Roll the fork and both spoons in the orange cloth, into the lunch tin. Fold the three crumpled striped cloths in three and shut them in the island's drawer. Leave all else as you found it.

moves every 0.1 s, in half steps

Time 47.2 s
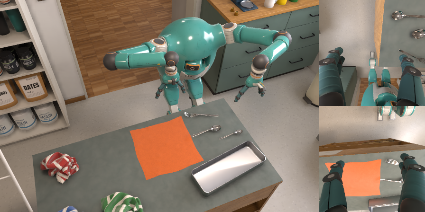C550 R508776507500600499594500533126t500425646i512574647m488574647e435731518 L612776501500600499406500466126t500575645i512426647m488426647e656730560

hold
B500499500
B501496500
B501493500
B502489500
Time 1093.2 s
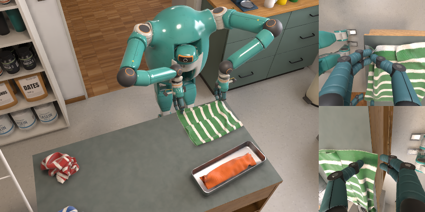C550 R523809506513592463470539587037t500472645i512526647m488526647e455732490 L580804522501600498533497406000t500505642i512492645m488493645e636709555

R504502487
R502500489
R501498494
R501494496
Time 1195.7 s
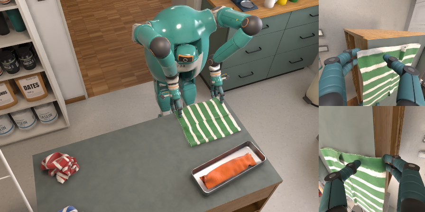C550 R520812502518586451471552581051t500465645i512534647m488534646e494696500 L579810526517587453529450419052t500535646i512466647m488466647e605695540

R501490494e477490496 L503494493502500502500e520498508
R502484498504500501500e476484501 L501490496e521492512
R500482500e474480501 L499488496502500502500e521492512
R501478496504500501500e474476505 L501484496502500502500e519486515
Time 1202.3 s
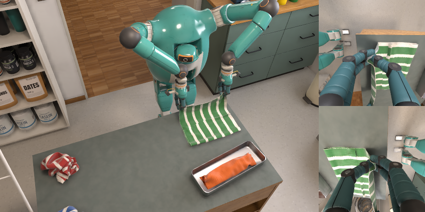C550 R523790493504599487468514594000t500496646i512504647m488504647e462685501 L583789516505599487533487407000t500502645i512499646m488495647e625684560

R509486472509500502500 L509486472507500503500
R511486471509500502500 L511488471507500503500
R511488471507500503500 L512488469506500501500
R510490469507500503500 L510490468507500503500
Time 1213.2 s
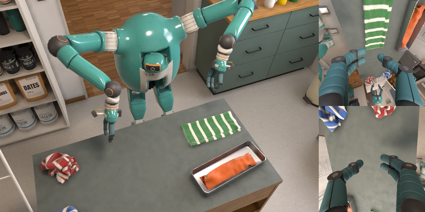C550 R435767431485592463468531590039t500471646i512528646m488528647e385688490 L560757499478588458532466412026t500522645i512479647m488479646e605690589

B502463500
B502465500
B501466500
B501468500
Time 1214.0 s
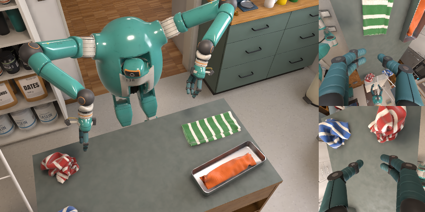C550 R410767419485592463468531589039t500471646i512528646m488528647e360688479 L534757488478588458532466412026t500522645i512479647m488479646e579690579

B501481500
B501485500
B501489500
B500492500
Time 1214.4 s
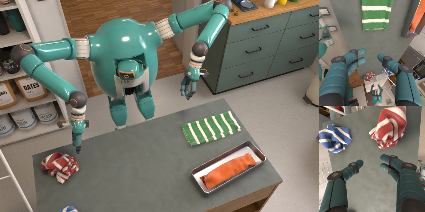C550 R403767417485592463468531589039t500471646i512528646m488528647e353688477 L528757485478588458532466412026t500522645i512479647m488479646e573690576

hold
hold
hold
hold
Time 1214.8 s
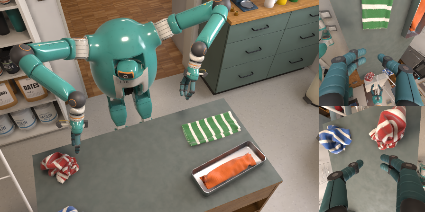C550 R403767417485592463468531589039t500471646i512528646m488528647e353688476 L527757485478588458532466412026t500522645i512479647m488479646e572690576

hold
hold
hold
hold
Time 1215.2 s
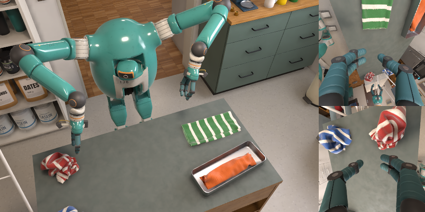C550 R403767417485592463468531589039t500471646i512528646m488528647e353688476 L527757485478588458532466412026t500522645i512479647m488479646e572690576

R489510476t500501500
R476520450498502502500t500505499i500496499m500496499
R471528445499502504500t500502500i500498500m500498500
R474528448499502504500t500506498i500495499m500495499
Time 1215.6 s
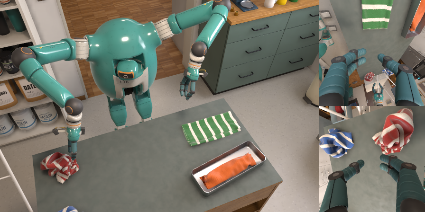C550 R399771408484591463468530590034t500474645i512526646m488526646e354691474 L527757485478588458532466412026t500522645i512479647m488479646e572690576

R472532452499502504500t500499500i500500501m500500501
R473534456497502505500m500501500
R474538460t500497501
R475542464498500502500i500501500m500501500
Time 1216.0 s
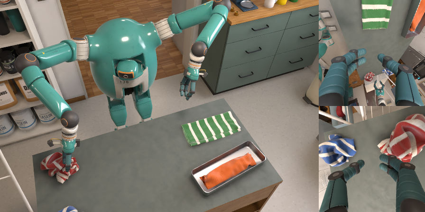C550 R393778398480591462468530590035t500474645i512526647m488526646e357696470 L527757485478588458532466412026t500522645i512479647m488479646e572690576

R474546468498502502500e503536483
R474550470496502503500
R474556472
R479554478498500502500
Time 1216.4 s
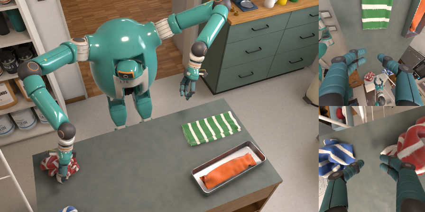C550 R387790391478590462469531590036t500473645i512526647m488526647e358704466 L527757485478588458532466412026t500522645i512479647m488479646e572690576

R487532486
hold
R500500500
hold
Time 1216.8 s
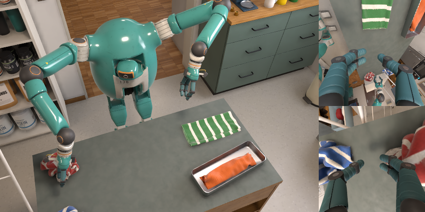C550 R386794390478589461468531590036t500473645i512526647m488526647e359706465 L527757485478588458532466412026t500522645i512479647m488479646e572690576

hold
hold
R497480505504500501500t500496500i500504500m500504500
R492462510506500501500
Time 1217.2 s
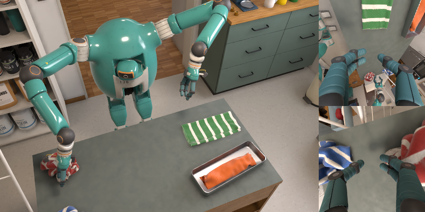C550 R385792390477590462468530590037t500472645i512527647m488527647e359706465 L527758485478588458532466412026t500522645i512479647m488479646e572690576

R491460514508500500500
R489470516508500500500
R489480518508500500500
R488488523510498500500
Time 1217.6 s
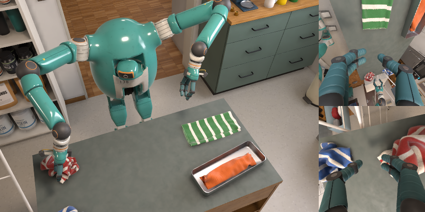C550 R383785394477592468468524592043t500469645i512530647m488530647e355702468 L527757485478588458532466412026t500522645i512479647m488479646e572690576

R486494531510498500500
R484496536510500498500
R483498538510500498500
R484498536510500500500
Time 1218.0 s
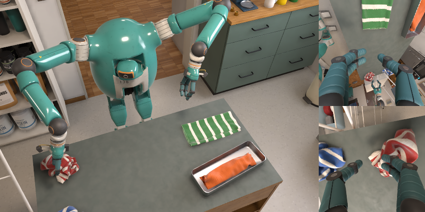C550 R380785401478594474467518593044t500469645i512530647m488530647e350701471 L527757485478588458532466412026t500522645i512479647m488479646e572690576

R486500531510500500500
R487506525508500498500
R490520520508500498500
R489532518508500500500e502504498
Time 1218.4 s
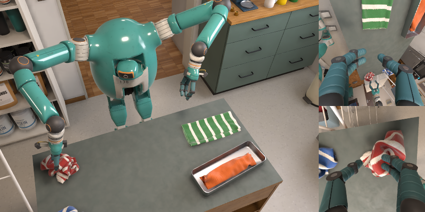C550 R377786407479596480467512594044t500469645i512530647m488530647e347701473 L527757485478588458532466412026t500522645i512479647m488479646e572690576

R490536512506498501500
R493536503506498501500
R492540502
R496534499
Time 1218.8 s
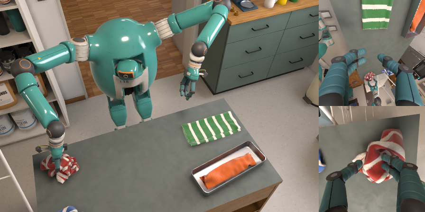C550 R375795409478596484466508594044t500469645i512530647m488530647e349704471 L527758485478588458532466412026t500522645i512479647m488479646e572689576

R496520499502502500500
hold
R500502500500500500500
hold
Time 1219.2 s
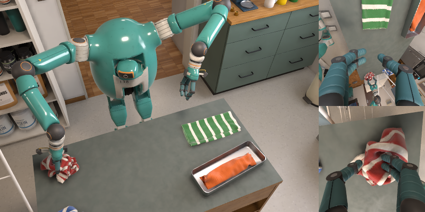C550 R374797409478596485467507594044t500469645i512530647m488530647e349705470 L527757485478588458532466412026t500522645i512479647m488479646e572689576

Rt500504500i500495500m500496500
R500502500t500505500m500495500
R500504500t500505500i500495500m500495500
R500506500t500505500i500495500m500495500
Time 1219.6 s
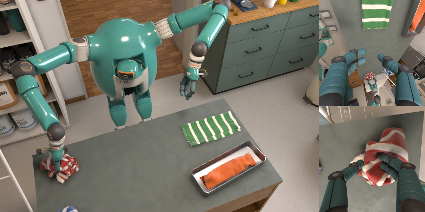C550 R374798409478596485467507594035t500473645i512526647m488526647e349705470 L527757485478588458532466412026t500522645i512479647m488479646e572689576

R498508500t500505500i500495500m500495500
R498508500500498502500t500505500i500495500m500495500
R500506498t500505500i500495500m500495500
Rt500505500i500495500m500495500
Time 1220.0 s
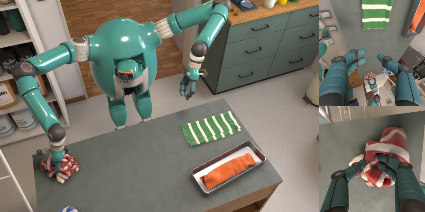C550 R374799409477596485466507594024t500479645i512520647m488520647e350706470 L527757485478588458532466412026t500522645i512479647m488479646e572689576

R500500500t500505500i500495500m500495500
Rt500505500i500495500m500495500
Rt500505500i500495500m500495500
Rt500505500i500495500m500495500
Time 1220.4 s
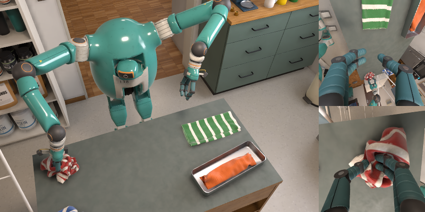C550 R374799409477596485466507594013t500485645i512515647m488515647e350706470 L527757485478588458532466412026t500522645i512479647m488479646e572689576

Rt500505500i500494500m500495500
Rt500505500i500494500m500495500
Rt500505500i500494500m500495500
Rt500505500i500494500m500495500
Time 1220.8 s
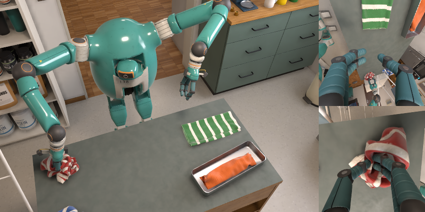C550 R374799409477596485466507594001t500491646i512508647m488510647e350706470 L527757485478588458532466412026t500522645i512479647m488479646e572689576

Rt500505500i500494500m500494500
Rt500505500i500493500m500494500
Rt500506499i500493499m500493499
Rt500507497i500493497m500494497
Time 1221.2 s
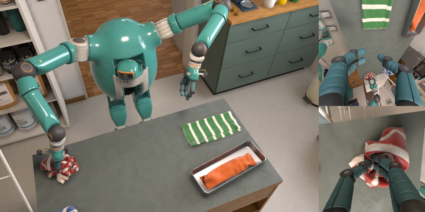C550 R374799409477596485466507594000t500492647i512505649m488507648e350706470 L527757485478588458532466412026t500522645i512479647m488479646e572689576

Rt500518491i500485492m500485493
Rt500527484i500477487m500479488
Rt500529482i500475486m500476487
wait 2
R500482500498500498500m500477488
R500464502496500499500
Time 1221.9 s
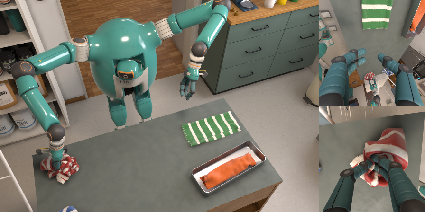C550 R374797408478596484466508594000t500494646i512505648m488506647e349705470 L527757485478588458532466412026t500522645i512479647m488479646e572689576

R502456502496500499500
R502458502498502498500
R504458501497502496500
R504458501495500497500
